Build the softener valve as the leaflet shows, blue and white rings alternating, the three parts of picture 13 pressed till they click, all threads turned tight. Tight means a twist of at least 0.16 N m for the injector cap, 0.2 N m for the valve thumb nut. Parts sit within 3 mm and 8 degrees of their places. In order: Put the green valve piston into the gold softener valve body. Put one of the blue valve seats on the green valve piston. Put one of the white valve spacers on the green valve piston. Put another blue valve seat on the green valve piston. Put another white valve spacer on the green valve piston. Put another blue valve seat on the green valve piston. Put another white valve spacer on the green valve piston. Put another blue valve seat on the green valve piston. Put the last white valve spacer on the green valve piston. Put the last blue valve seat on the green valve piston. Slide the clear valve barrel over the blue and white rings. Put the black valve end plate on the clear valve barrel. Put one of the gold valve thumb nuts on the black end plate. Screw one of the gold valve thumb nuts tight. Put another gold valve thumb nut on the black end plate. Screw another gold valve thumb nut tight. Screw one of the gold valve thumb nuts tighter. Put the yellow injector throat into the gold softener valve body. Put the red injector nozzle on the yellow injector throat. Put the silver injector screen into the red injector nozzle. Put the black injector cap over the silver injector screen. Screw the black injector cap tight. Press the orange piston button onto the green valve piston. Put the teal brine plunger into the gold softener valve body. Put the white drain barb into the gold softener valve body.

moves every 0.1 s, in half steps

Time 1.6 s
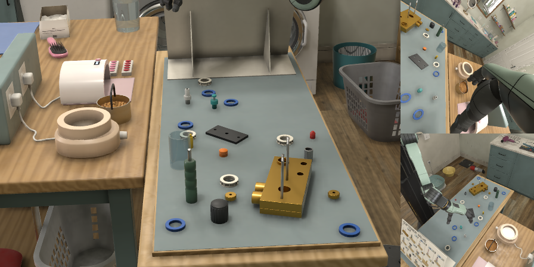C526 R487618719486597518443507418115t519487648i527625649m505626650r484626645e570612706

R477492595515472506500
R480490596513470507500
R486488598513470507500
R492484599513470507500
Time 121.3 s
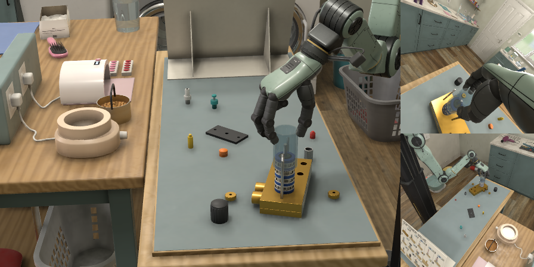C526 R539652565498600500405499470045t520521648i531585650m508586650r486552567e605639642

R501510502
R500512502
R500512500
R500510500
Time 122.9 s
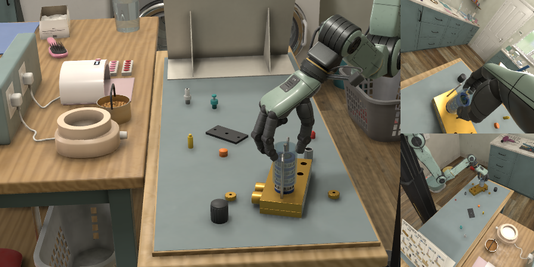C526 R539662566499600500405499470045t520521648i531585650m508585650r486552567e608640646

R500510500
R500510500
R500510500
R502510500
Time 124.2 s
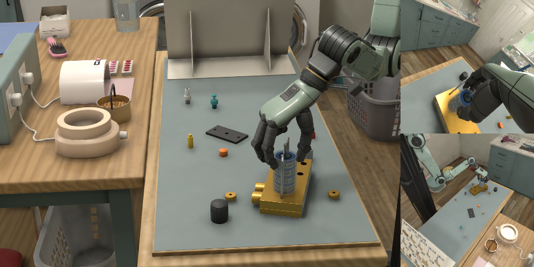C526 R539667566498600500405499470047t520520649i531586650m508586650r486552567e609640648

hold
Rt500499500i500501500m500501500
Rt500499500i500501500m500501500
Rt500497500i500503500m500503500
R500496500t500495500i500507500m500507500r500498503
R500476500t500497500i500507500m500507500r500497507
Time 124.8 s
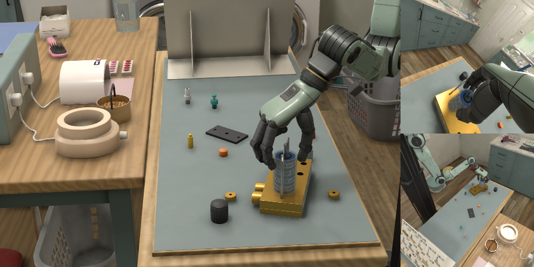C526 R539666566499600500405499470057t520516649i531592650m508592650r487551569e609640648

R500456500t499500500r500497508
R500442500t500502500r500498507
R500440500t500502500r500499505
R500462500
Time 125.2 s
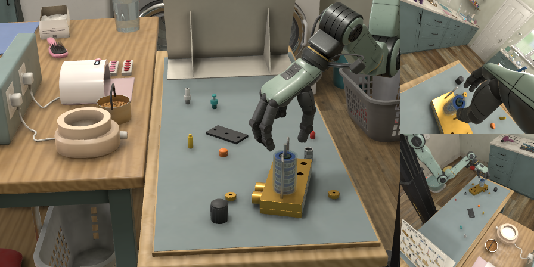C526 R539654566498600500405498470058t520517649i531594650m508595650r487548578e606639644

Rr500500502
hold
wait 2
Rt500497501i499505501m500494498
Rt500488502i496515502m498479487
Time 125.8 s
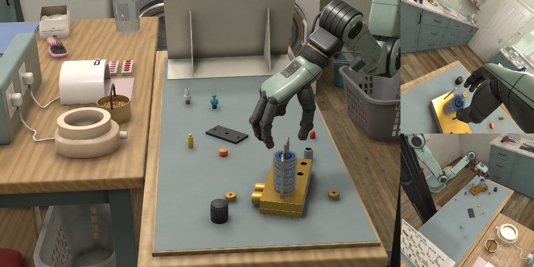C526 R539654566498600500405499470060t519515649i530598651m508590648r487548579e606639643

Rt500478500i492523500m498465466
R500498500t500476498i493522498m500467451
Rt500482497i493515497m500484460
Ri497507498m501495481
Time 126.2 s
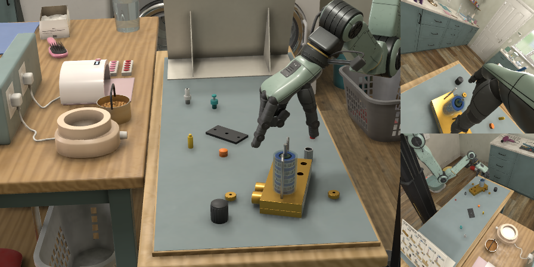C526 R539653566498600500405499470081t519489648i521624649m507554596r487548579e606639643

Ri498502499m501499491
Rt500499500
hold
R496502509500498500500t500508502i499497501
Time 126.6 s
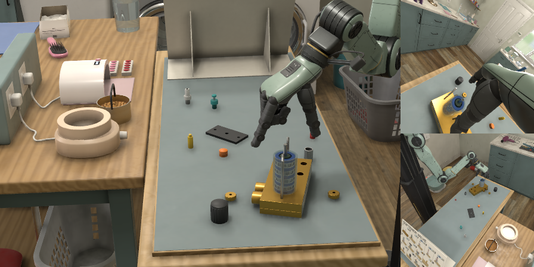C526 R539653566498600500405499469082t519487647i520623649m508553590r487548579e606639643

R488508532500494500500t500512501i499494501
R478516556500490500500t500511501i499492501
R471522575500486500500t500509500i500491500
R469524585498484500500t500504500i500491500
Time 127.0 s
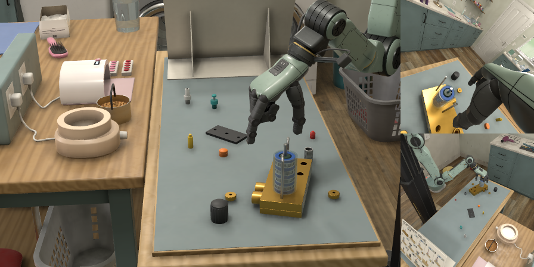C526 R533657579499600500408499461062t520501649i519612650m508553590r487548579e608641652

R466524588498486500500t500504500i500497500
R466524588500486500500t500504500i500496500
R466526588502486500500t500504500
R465526590502486500500i500497500
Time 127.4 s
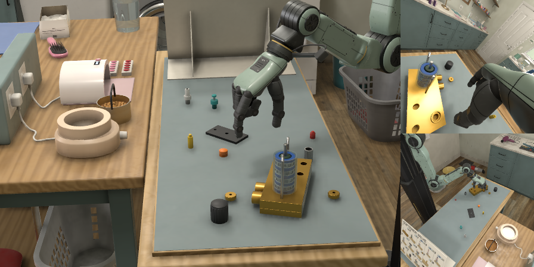C526 R526663599499600500413499451055t520506649i519607650m508553590r487548579e613643663

R467526591500486500500t500503500i500498500m500499499
R467526591500486500500t500499500i500501500
R469526591502484500500t500501500i500499500
R470526589502482500500t500505500i500495500m500500499r500500499
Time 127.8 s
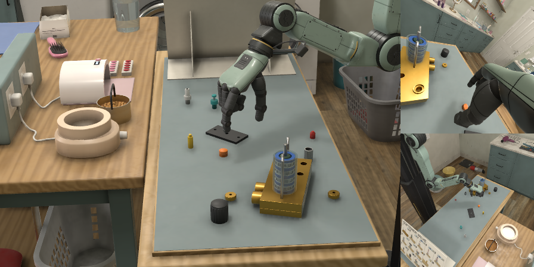C526 R519669620499600499420499440053t520507649i519606650m508552589r487548579e616644667

R470526589502482500500t500509500i501491500m500500496r500500496
R469526591502482500500t500499500i500501500m500500501r500500501
R469524591500482498500
R470522587500484498500
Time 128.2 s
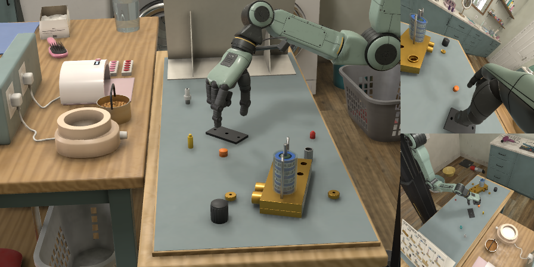C526 R512674640500600499429499429051t520508649i519605650m508552589r487548580e613643669

R470522581502486500500
R475524568502490500500
R481526551502494500500
R489524534502496500500
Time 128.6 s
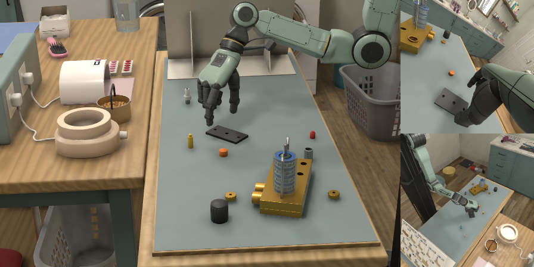C526 R507679653500600499435499424052t520507649i519605650m508552590r487548580e607643671

R494512515
hold
hold
hold
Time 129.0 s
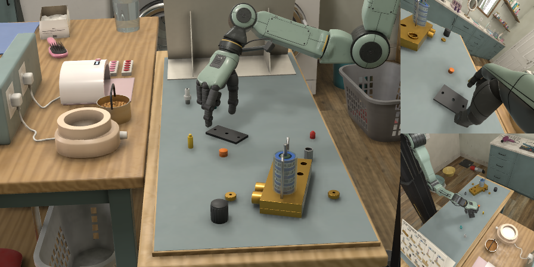C526 R507681655500600500435499424052t520507649i519605650m508552590r487548580e606642671

R510510492502500499500t500502500i500499500
R520524486t500504499i500496500
R520536484
R515542487t500504496i500496498
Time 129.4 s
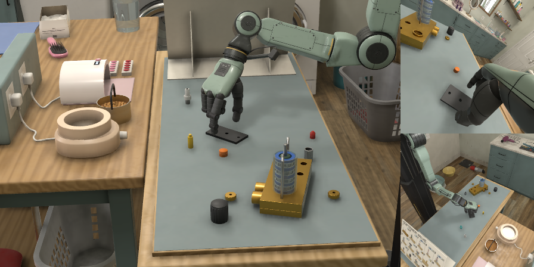C526 R510686652500600501435501424047t520511648i519602650m508552590r487548580e610643671

R510542492t500505492i500496494
R505536497i500496492
R502528499t500502495i500496492
R502520500t501504492i501496492
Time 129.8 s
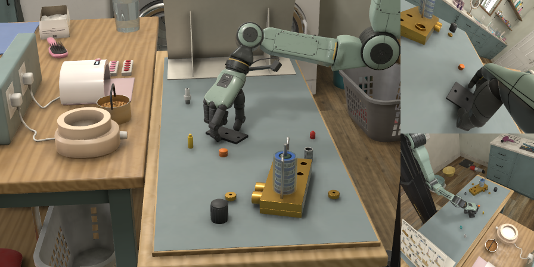C526 R511693651500600500435500424039t520516639i519597640m508552590r487548580e612643670

R504518501t502506490i502494492
R502516500t502506491i502494492
R502512500t501505495i502494495
Rt500504498i501495498
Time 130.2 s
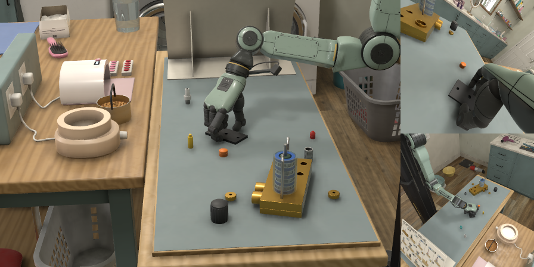C526 R511696651500600500435500424029t522523629i522591631m508552590r487548580e613643670

Rt499500502i500498501r500500499
Rt499501502i500496500m500500497r500501497
Rm500500496r500500497
Rt501503500i501496499m500500496r500500497
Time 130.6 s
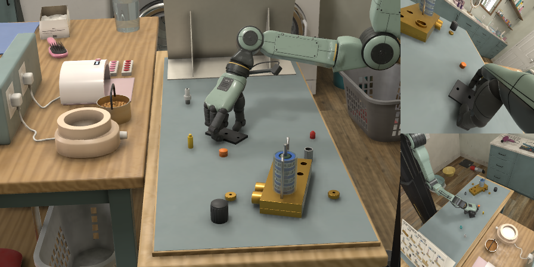C526 R511695651500600500435500424030t521523631i522590632m508552586r487548577e613643670

Rt501503499m500500497r500500497
Rm500500497
Rr500501498
hold
hold
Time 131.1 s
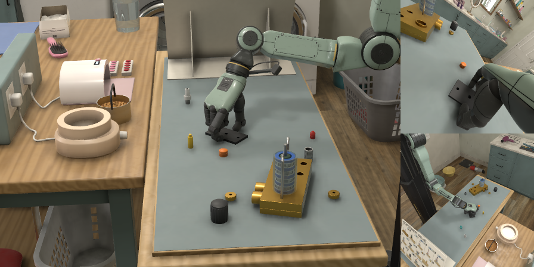C526 R511696651500600500435500424029t521523631i522590631m508552583r487549574e613643670

R502488499
R504472493500502500500
R507460473500510500500i500497499
R514454450500518500500t500504499m500501499r500500499
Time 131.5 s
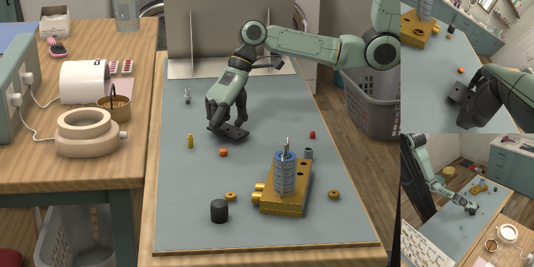C526 R512690648500600500433501426028t522523631i522589631m508552583r487549574e614643670

R521452431500526500500i500496499m500501498r500500498
R525452417499530498500t501505499m500501498r500501498
R526452414498532500500t501506499i501495499m500500498r500501498
R526454414498532500500i501494498m500500497r500501498
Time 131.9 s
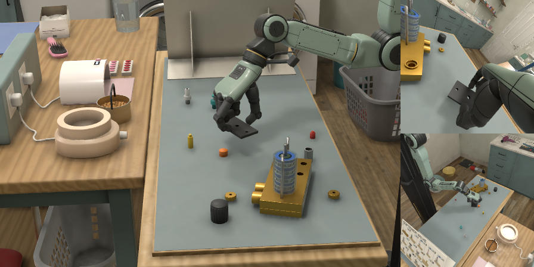C526 R517680631501600501418501443029t522523631i522589631m508553581r487550571e620644669

R523454415496532499500t500507498r500501498
R523452417496530499500i501493498m500500497r500501498
R523454417498530500500t500508498r500501498
R523454415498532500500m500501498
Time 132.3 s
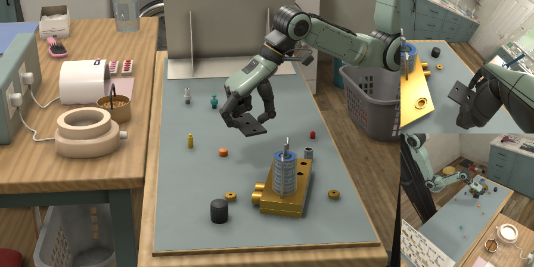C526 R523668610501600499405500468029t522524631i522589631m508553577r486552569e618644667

R525454416498532500500
R525454414499534498500
R526456412499534498500
R526456410498534500500
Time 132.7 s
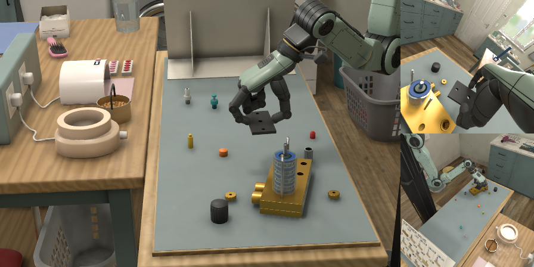C526 R529658590500600498400500494029t522524631i522589631m508554576r486552568e610642657

R528458410498534500500
R530464411499532498500
R533476416499528498500
R534490422498526500500
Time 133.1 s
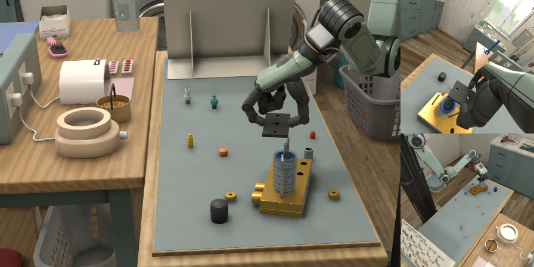C526 R536651571500600496402500519029t522524631i522589631m508554576r486552568e604637639

R524512444498518500500
R514532468499508498500
R507528489
R500512498500500500500
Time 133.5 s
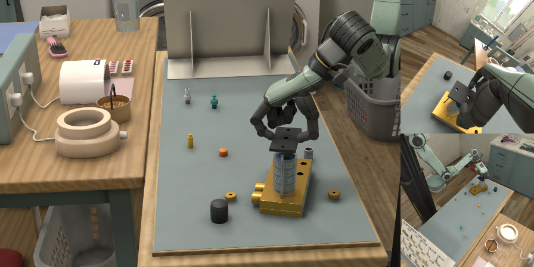C526 R539656564500600496403501525029t522524631i522589631m508554576r486552568e604635633

R500502502500500500500
hold
hold
R500500500500500502500
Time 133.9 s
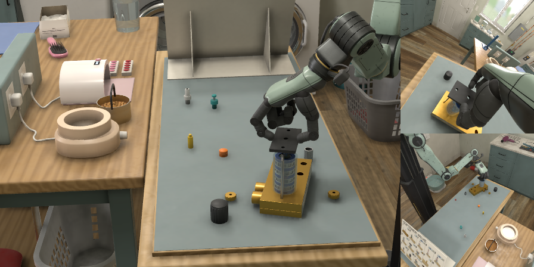C526 R539656564500600496403501525029t522524631i522589631m508554576r486552568e604635633

R500502502500498506500
R501504502
R502506500
R500506500
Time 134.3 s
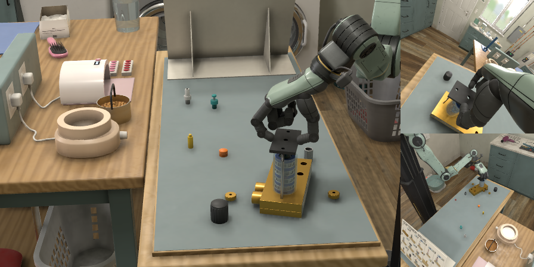C526 R539657565497600496403498524029t522524631i522589631m508554576r486552568e605636635

R500506500
R500506500
R500506500
R500504500
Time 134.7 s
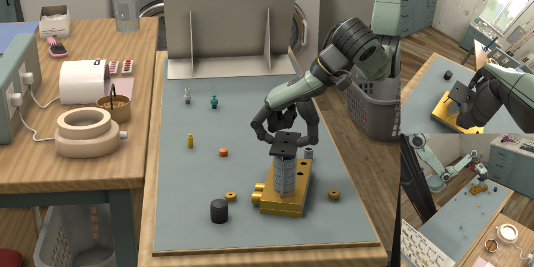C526 R539659565497600496403498524029t522524631i522589631m508554576r486552568e605636635

R500504500
R500506500
R500506500
R500506500
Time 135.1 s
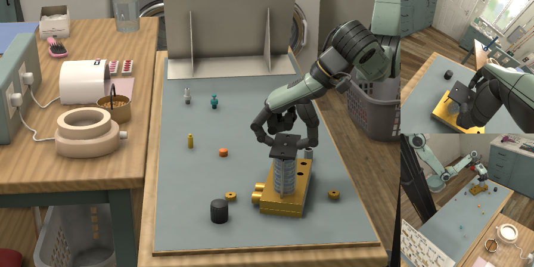C526 R539660565497600496403498524029t522524631i522589631m508554576r486552568e605636635

R500508500
R500510502
R501512502
R502512500
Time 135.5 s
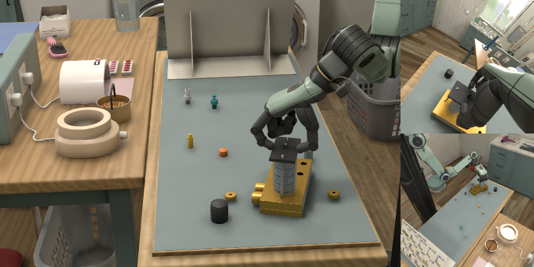C526 R539663565497600496403498524029t522524631i522589631m508554576r486552568e606637636

R500510500
R500508500
R500508500
hold
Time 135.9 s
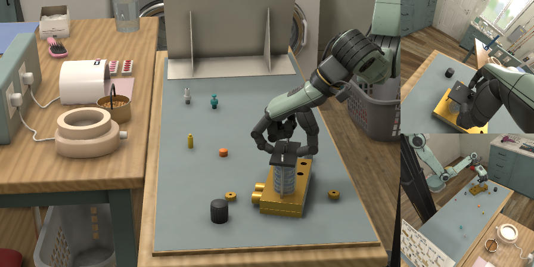C526 R539664565497600496403498524029t522524631i522589631m508554576r486552568e606637637

hold
R500502500t500507498i500494499r500500499
R500504500t500503499i500498500
Rt500500501i500500501r500500501
Rt500499502i500501501r500500501
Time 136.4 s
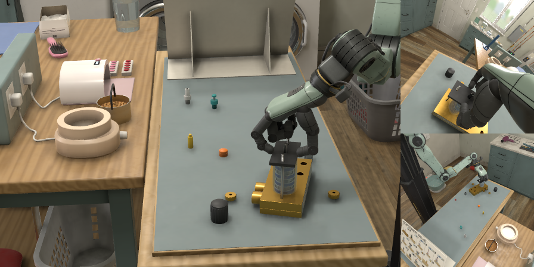C526 R539665565497600496403498524029t522524631i522590632m508554576r486552568e606637637

Rt499498503i500501502
Rt497498503i499502503
Rt499499502i499502504
R500496500t499499503
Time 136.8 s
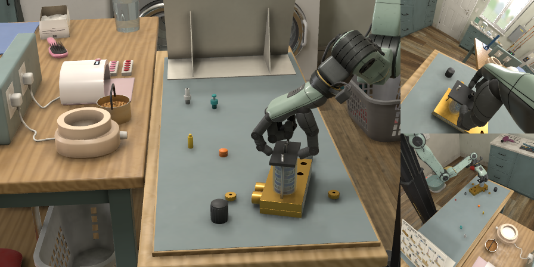C526 R539665565497600496403498524033t520521634i521592635m508554576r486552568e606637637

R500474500t499499503i500500503
R502454500500498500500t500499502i500500501
R513452499500486500500t501499500m500499505r500498504
R523462499501474502500t501499499i500501499m500500507r500497507
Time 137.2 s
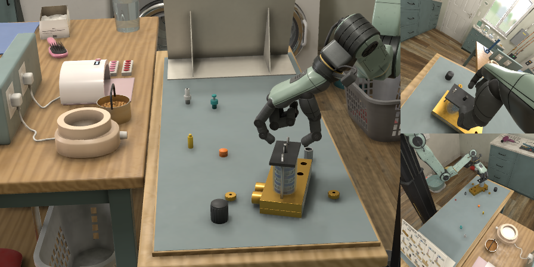C526 R541656565497600496401498517034t520520636i521593638m508553579r487550571e606637636

R531476499501466502500m500500507r500497508
R533490500500464502500t500499499m500500507r500499506
R531500499500464502500m500499506r500500504
R531504499501464502500
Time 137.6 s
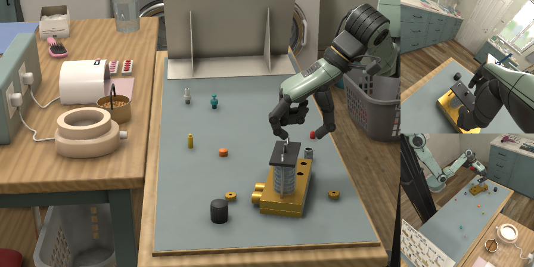C526 R548654564496600496401496489035t521519635i521594637m508553588r487549579e610639643

R531508499502462500500m500499502
R531512501500462500500r500500501
R528514503498464500500m500500501
R528518503500464500500
